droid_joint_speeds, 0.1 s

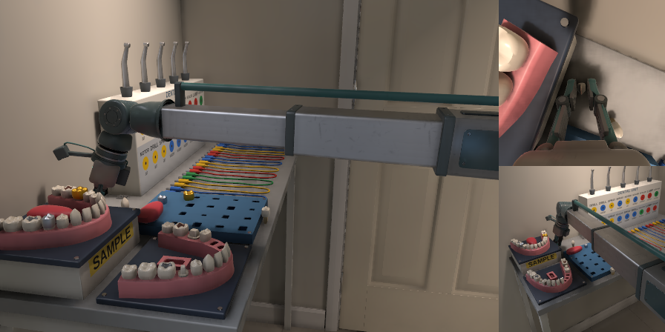R joints 5 91 225 225 11 -72 -32, 1033 -51 879, 34 15 -93, 41 -91 0, 17. Torso joints 584. Base. Camera 538 674 1241, 19 -94 -30, -98 -20 -1

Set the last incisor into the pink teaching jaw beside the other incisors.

[0.00, 0.00, 0.000, 0.000, 0.00, 0.00, 0.00, 0.89, 0.000, 0.000, 0.000, 0.00]
